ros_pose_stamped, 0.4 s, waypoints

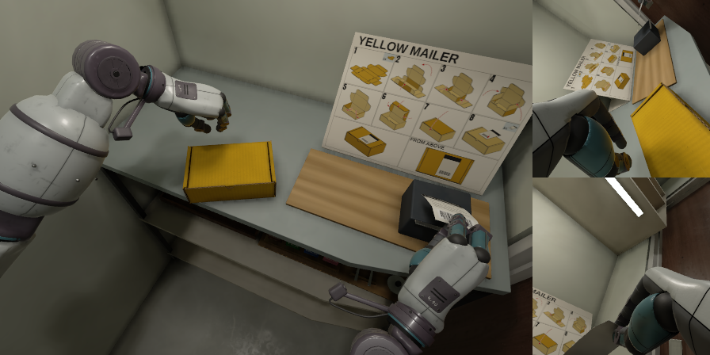R 587 -457 1037, 82 -50 -28, 13 -31 94, 0, tips 21 48 153, 25 64 155, 9 56 81. L 795 23 1008, 39 1 -92, -25 96 -9, 1, tips 22 -42 153, 24 -73 155, 9 -55 93. Base. Camera 337 -177 1463, 58 9 -81, 14 -99 -1
right_pose: {position: {x: 0.5871, y: -0.4570, z: 1.0373}, orientation: {x: 0.734, y: 0.320, z: 0.342, w: 0.492}}
right_gripper: {position: 0.0000}
right_thumb: {thumb_x: 0.0212, thumb_y: 0.0476, thumb_z: 0.1529}
right_index: {index_x: 0.0251, index_y: 0.0637, index_z: 0.1548}
right_middle: {middle_x: 0.0088, middle_y: 0.0555, middle_z: 0.0807}
left_pose: {position: {x: 0.7948, y: 0.0228, z: 1.0082}, orientation: {x: -0.135, y: 0.971, z: -0.021, w: 0.197}}
left_gripper: {position: 0.0012}
left_thumb: {thumb_x: 0.0216, thumb_y: -0.0423, thumb_z: 0.1530}
left_index: {index_x: 0.0241, index_y: -0.0733, index_z: 0.1554}
left_middle: {middle_x: 0.0085, middle_y: -0.0546, middle_z: 0.0929}
base: {forward: 0.0000, left: 0.0000, turn_left: 0.000}

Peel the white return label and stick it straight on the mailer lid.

right_pose: {position: {x: 0.6122, y: -0.3850, z: 1.0406}, orientation: {x: 0.722, y: 0.345, z: 0.360, w: 0.480}}
right_thumb: {thumb_x: 0.0232, thumb_y: 0.0536, thumb_z: 0.1509}
right_index: {index_x: 0.0262, index_y: 0.0566, index_z: 0.1527}
right_middle: {middle_x: 0.0088, middle_y: 0.0556, middle_z: 0.0817}
left_pose: {position: {x: 0.7947, y: 0.0228, z: 1.0081}, orientation: {x: -0.135, y: 0.971, z: -0.021, w: 0.196}}
left_thumb: {thumb_x: 0.0215, thumb_y: -0.0430, thumb_z: 0.1531}
left_index: {index_x: 0.0241, index_y: -0.0733, index_z: 0.1555}
left_middle: {middle_x: 0.0082, middle_y: -0.0546, middle_z: 0.0931}
base: {forward: -0.0001, left: 0.0000, turn_left: 0.000}
